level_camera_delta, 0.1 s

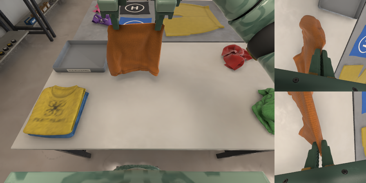R 72 214 425, 0 95 31, 0 -31 95, 8. L -75 213 426, 0 95 30, -1 -30 95, 3. Base. Head 0 56. Camera 511, 0 83 56, 100 0 0

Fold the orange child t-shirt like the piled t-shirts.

R500499499500500500501 L500499499500500500498 B492531500 E500500
